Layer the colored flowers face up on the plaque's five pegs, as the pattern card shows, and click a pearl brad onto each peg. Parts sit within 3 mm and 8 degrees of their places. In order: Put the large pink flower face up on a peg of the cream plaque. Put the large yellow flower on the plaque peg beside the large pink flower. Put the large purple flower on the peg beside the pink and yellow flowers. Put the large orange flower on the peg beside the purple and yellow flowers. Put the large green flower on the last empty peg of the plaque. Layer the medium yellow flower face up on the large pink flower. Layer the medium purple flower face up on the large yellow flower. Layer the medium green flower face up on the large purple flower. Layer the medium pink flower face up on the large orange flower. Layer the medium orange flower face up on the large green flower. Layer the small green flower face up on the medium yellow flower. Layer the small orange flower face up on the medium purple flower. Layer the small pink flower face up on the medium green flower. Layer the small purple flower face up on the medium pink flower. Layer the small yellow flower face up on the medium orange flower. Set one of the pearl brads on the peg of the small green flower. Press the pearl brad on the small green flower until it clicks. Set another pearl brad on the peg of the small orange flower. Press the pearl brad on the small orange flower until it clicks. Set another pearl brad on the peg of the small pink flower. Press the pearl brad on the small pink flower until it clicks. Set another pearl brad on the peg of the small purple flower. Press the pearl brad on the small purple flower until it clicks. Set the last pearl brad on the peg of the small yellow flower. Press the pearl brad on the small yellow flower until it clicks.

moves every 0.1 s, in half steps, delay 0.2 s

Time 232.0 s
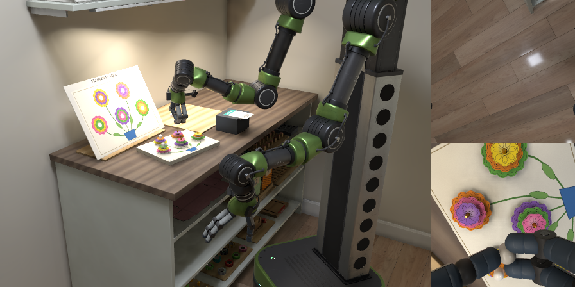C522 R464657681500600501549501413002t500490629i512510631m488508631e548629697 L514691536466594499585531542126t500575645i512426647m488426647e586626582

hold
hold
hold
hold
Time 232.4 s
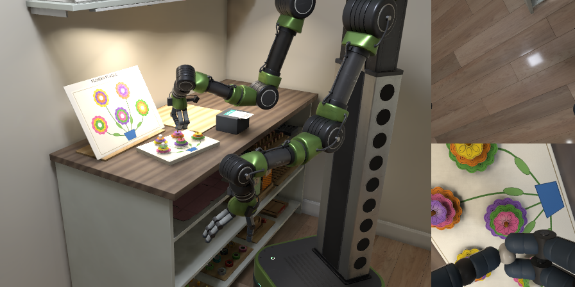C522 R465659676500600500549500413003t500489630i512510631m488508631e549629695 L514691536466594499585531542126t500575645i512426647m488426647e586626582

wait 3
R501500502
hold
hold
R507514504
R512530505498500499500
R512540505
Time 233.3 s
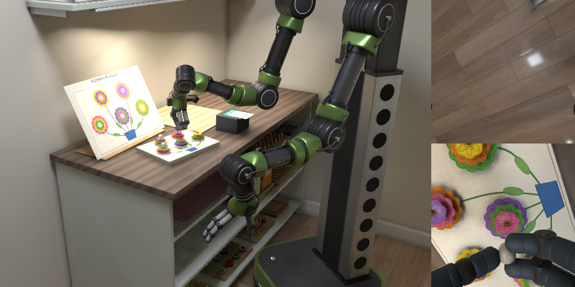C522 R465660676500600500549500413003t500489630i512510631m488508631e549629696 L514691536466594499585531542126t500575645i512426647m488426647e586626582

R509538504
R505528503
R503522503
R502520501
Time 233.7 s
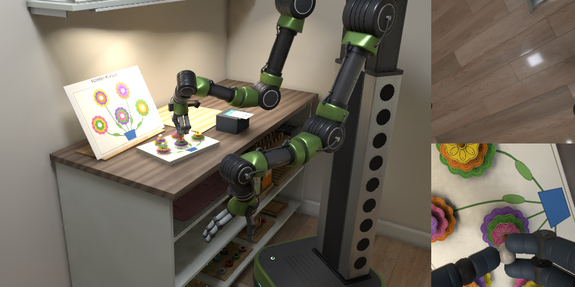C522 R466666677501600499549499413003t500489630i512510631m488508631e551630697 L514691536466594499585531542126t500575645i512426647m488426647e586626582

R502518501
R502514501
R502512501
hold
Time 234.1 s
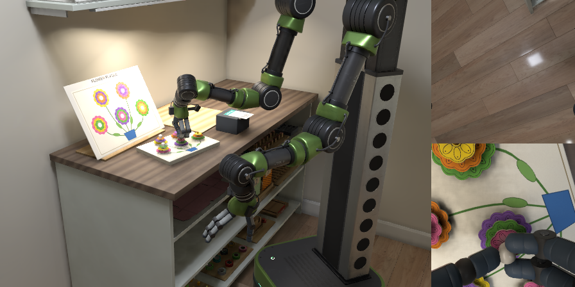C522 R466669677501600499549499413003t500489630i512510631m488508631e552630697 L514691536466594499585531542126t500575645i512426647m488426647e586626582

hold
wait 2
Rt500502499i500498499m500499500
R502498501501500502500t500500499i500499500m500499500
R502494501t500498500i500502500m500502500
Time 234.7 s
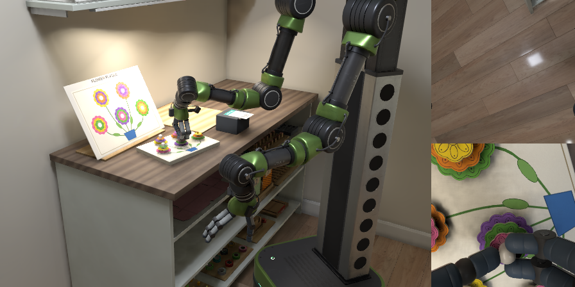C522 R466670677501600499549499413003t500489630i512510631m488508631e552630697 L514691536466594499585531542126t500575645i512426647m488426647e586626582

R501490502t500497500i500503500m500503500
R501480504t500496500i500504500m500504500
R500472506i500504500m500504500
R499476504i500502500m500504500
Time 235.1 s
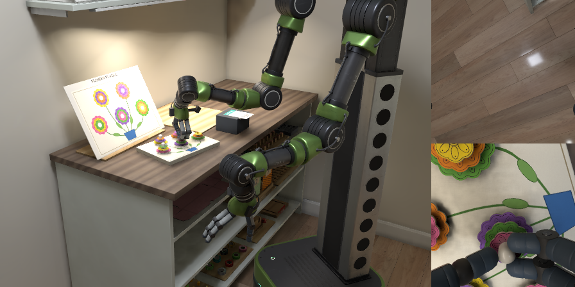C522 R466669677500600499549500413009t500486630i512513631m488511631e552630697 L514691536466594499585531542126t500575645i512426647m488426647e586626582

hold
R501494502i500499500
hold
hold
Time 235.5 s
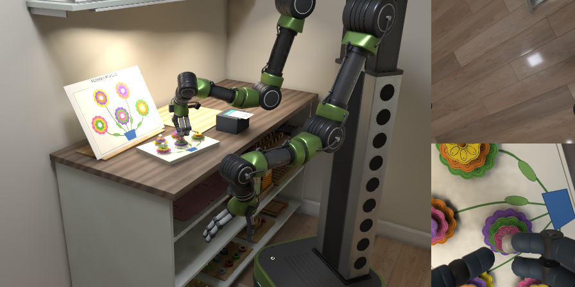C522 R466666677500600499549500413013t500484630i512515631m488514631e552630697 L514691536466594499585531542126t500575645i512426647m488426647e586626582

hold
Rt500505500i500495500m500494499
hold
Rt500505500i500495500m500494500
Rt500505500i500494500m500495500
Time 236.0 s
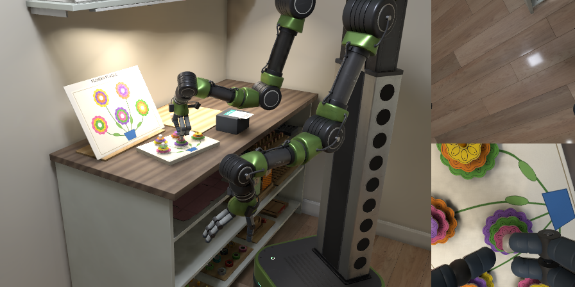C522 R466666677500600499549500413006t500488630i512511631m488511631e552630697 L514691536466594499585531542126t500575645i512426647m488426647e586626582

Rt500505500i500494500m500495500
Rt500503498i500498498m500498498
R502504501t500512491i500491494m500490494
R502514501t500520483i500484489m500484489
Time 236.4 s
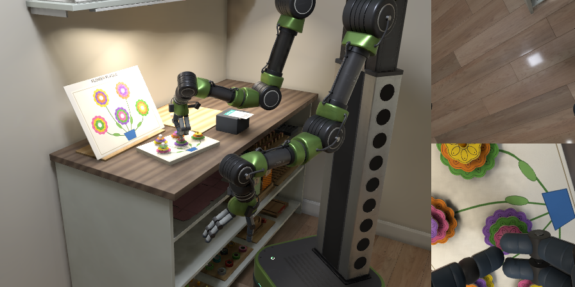C522 R466666677500600499549500413000t500493629i512505631m488505630e552630697 L514691536466594499585531542126t500575645i512426647m488426647e586626582

R505526503t500521481i500482488m500482488
R505534505t500514488i500487492m500487492
R505538505t500505498i500495498m500494498
R506540507t500503499i500496499m500496499
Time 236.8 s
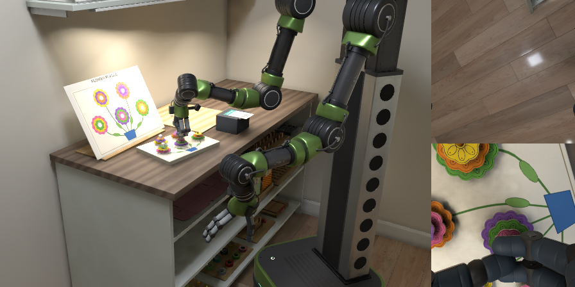C522 R466669678500600499549500413000t500501622i512500626m488500626e552630697 L514691536466594499585531542126t500575645i512426647m488426647e586626582

R508542506t500506497i500494498m500494498
R508544506501500498500t500514489i500487492m500487492
Rt500515488i500485490m500485491
R507542504
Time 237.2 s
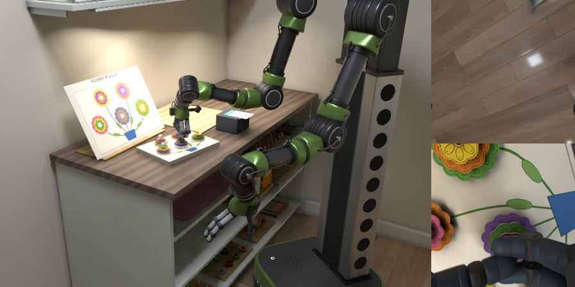C522 R466670678498600499549500413000t500502620i512499626m488500624e553630698 L515691536466594499585531542126t500575645i512426647m488426647e586625582

R507520502t500514491i500487492
R506484498t500513493m500486495
R503466497
R503468497t500511494i500490493m500488495
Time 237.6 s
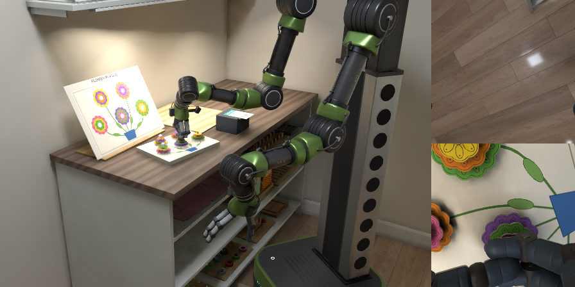C522 R466670678499600499548499413000t500504619i512496625m488498624e552630698 L514691536466594499585531542126t500575645i512426647m488426647e586626582

R502474499t500494507i500505503m500503504
Rt500490509i500507504m500506505
Rt500491508
Ri500505502
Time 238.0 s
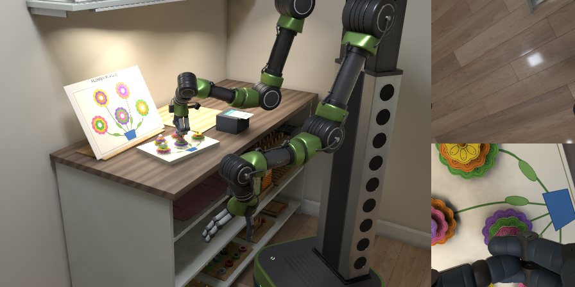C522 R466666677500600500549500413000t500504622i512499629m488500628e552630697 L514691536466594499585531542126t500575645i512426647m488426647e586626582

hold
hold
hold
Ri500505501
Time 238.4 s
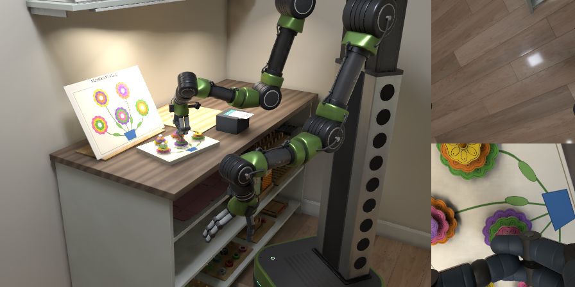C522 R466666677500600500549500413000t500503623i512499629m488501629e552630697 L514691536466594499585531542126t500575645i512426647m488426647e586626582

Rt500491506
Ri500506502m500504503
Rt500490507m500505503
R500486506t500488506i500508502m500507503
R496470514t500482506i500514502m500513503
R486458539t500477506i500519502m500518503
R476458571500502500500t500478507i500518502m500518503
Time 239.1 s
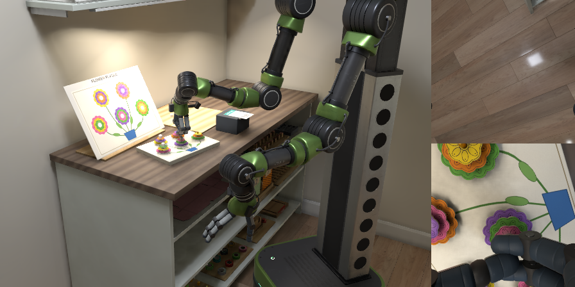C522 R466665678500600500549500413000t500501622i512501629m488502629e551630697 L514691536466594499585531542126t500575645i512426647m488426647e586626582

R467466605
R462474631i500504500m500504500
R461486644
R465494649t500500501
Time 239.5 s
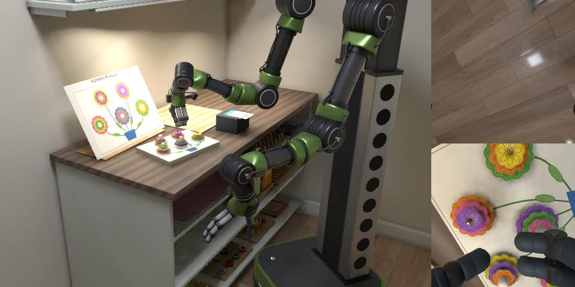C522 R461659692500600500548500412022t500480629i512519631m488519632e548629700 L514691536466594499585531542126t500575645i512426647m488426647e586626582

R467504650m500499500
R470510652t500501501i500499500m500499499
R471518651
R473520651
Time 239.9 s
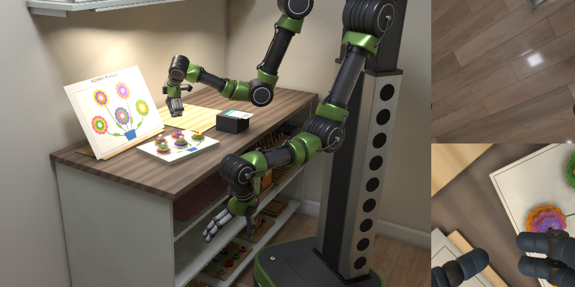C522 R455659717500600499548499412022t500480629i512519631m488519631e545629707 L514691536466594499585531542126t500575645i512426647m488426647e586626582

R475526650
R477532650
R479536649
R482542646
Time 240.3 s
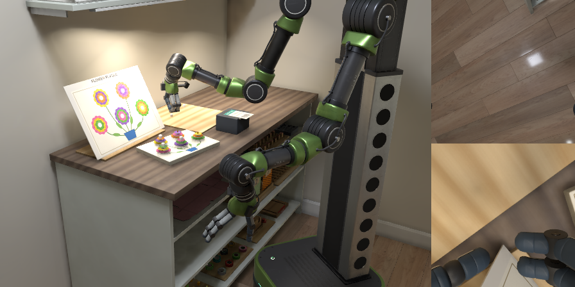C522 R450663742500600499548499412021t500481630i512518631m488518631e541627714 L514691536466594499585531542126t500575645i512426647m488426647e586626582

R483542633
R487544618
R492540590
R495536564
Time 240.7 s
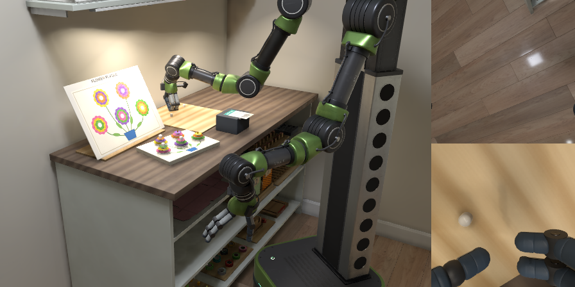C522 R447670765500600499548499412021t500481630i512518631m488518631e536624722 L514691537466594499585531542126t500575645i512426647m488426647e586626582

R499526535
hold
hold
hold
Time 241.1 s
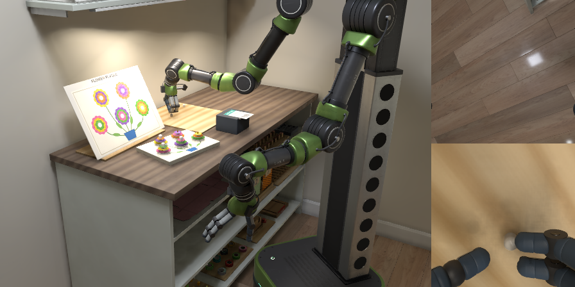C522 R446675774500600499548499412021t500481630i512518631m488518631e534622726 L514691537466594498585531542126t500575645i512426647m488426647e586626582

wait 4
R501496498
hold
hold
hold
R505506495
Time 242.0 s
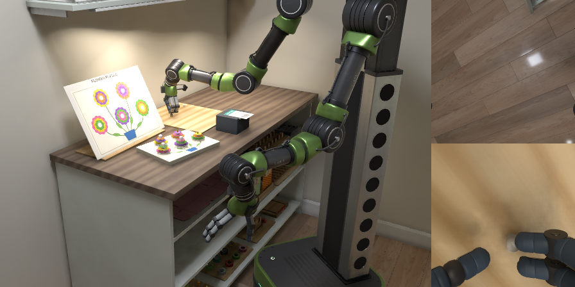C522 R446675774500600500548500412021t500481630i512518631m488518631e534622726 L514691537466594499585531542126t500575645i512426647m488426647e586626582

R506514492500498500500
R508522492
R505522495
R503518497
R502512499
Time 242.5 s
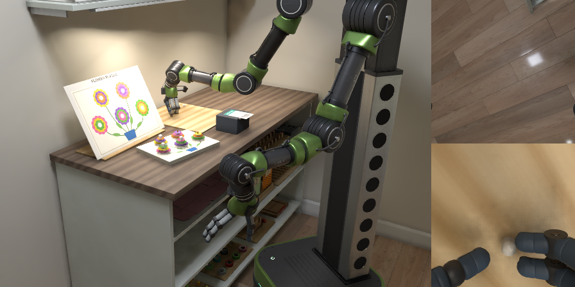C522 R446678773500600500549500413021t500481630i512518631m488518631e535623725 L514691537466594499585531542126t500575645i512426647m488426647e586626582

R502506499
hold
R502500499
hold
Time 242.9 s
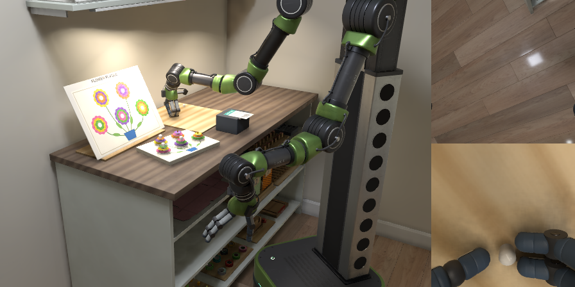C522 R446680772500600500549500413020t500481630i512518631m488518631e535623725 L514691537466594499585531542126t500575645i512426647m488426647e586626582

hold
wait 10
Rt500505500i500494500m500495500
hold
Rt500505500i500494499m500495500
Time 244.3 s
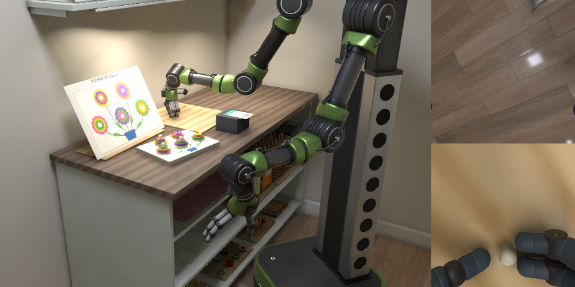C522 R446680772500600500549500413020t500481629i512518631m488518631e535623725 L514691537466594499585531542126t500575645i512426647m488426647e586626582

Rt500505500i500494499m500495500
Rt500505500i500495500m500495500
Rt500505500i500495500m500495500
Rt500499500i500495500m500500499
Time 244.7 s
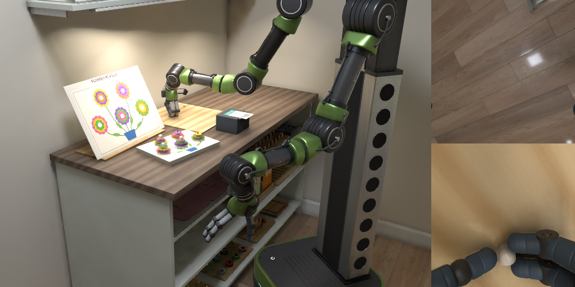C522 R446680772500600500549500413007t500488629i512510631m488512631e535623725 L514691537466594499585531542126t500575645i512426647m488426647e586626582

Rt500501499i500499499m500498499
Rt500504498i500498498m500497498
Rt500505497m500496498
hold
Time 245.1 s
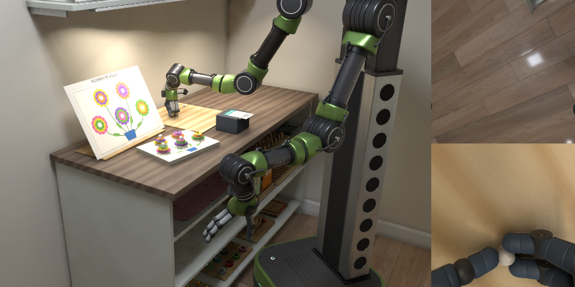C522 R446680772500600500549500413005t500488629i512508631m488511631e535623725 L514691537466594499585531542126t500575645i512426647m488426647e586626582

Rt500504498i500497498m500496498
hold
hold
R503480495
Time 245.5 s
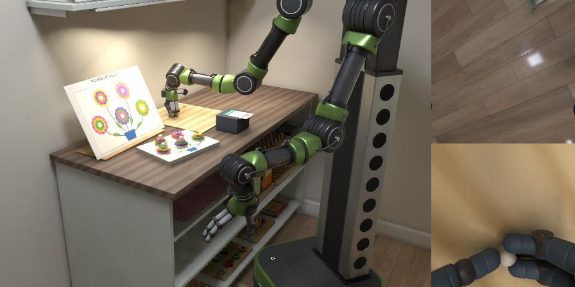C522 R446680772500600500549500413003t500490629i512508630m488511631e535623725 L514691537466594499585531542126t500575645i512426647m488426647e586626582

R505460488
R510440460
R517434427
R523434390m500495498
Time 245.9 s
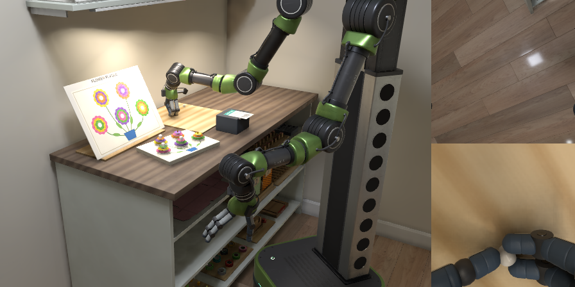C522 R446677771500600500549500413003t500490629i512508630m488511631e536623724 L514691537466594498585531542126t500575645i512426647m488426647e586626582

R528438368
R530444353
R530452346
R529460344
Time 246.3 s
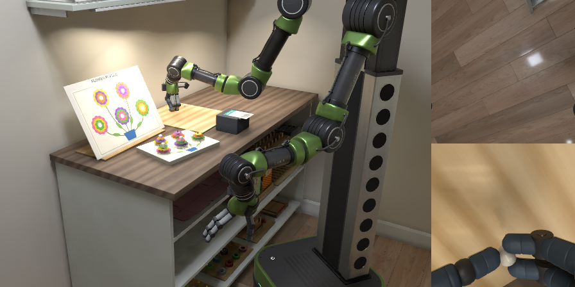C522 R450666754500600500549500413003t500489629i512508630m488510631e542627716 L514691537466594498585531542126t500575645i512426647m488426647e586626582

R529468343
R526476341
R526482341
R523490352
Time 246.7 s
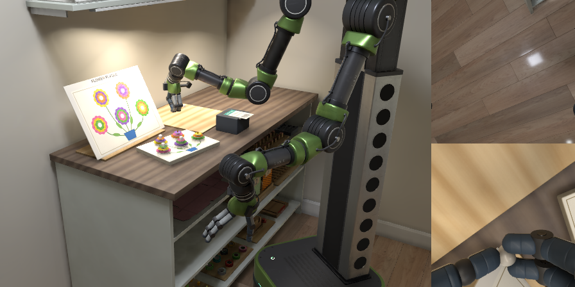C522 R455660728499600500549501413003t500489629i512508630m488510631e547629709 L514691536466594499585531542126t500575645i512426647m488426647e586626582

R522498369
R516504400
R511508428
R507506459
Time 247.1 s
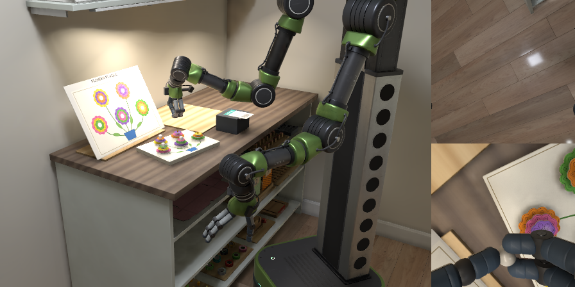C522 R458658704500600500549501413003t500489629i512508630m488510631e548629703 L514691536466594499585531542126t500575645i512426647m488426647e586626582

hold
hold
R502500501500500500500
R501500502
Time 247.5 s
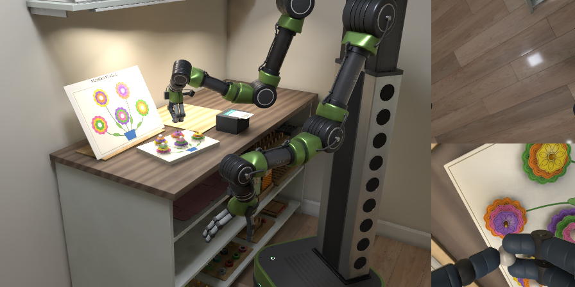C522 R459659697500600500549500413003t500489629i512508630m488510631e548629701 L514691536466594499585531542126t500575645i512426647m488426647e586626582

hold
R503508503
R507524504
R512536507498500499500
R512540505
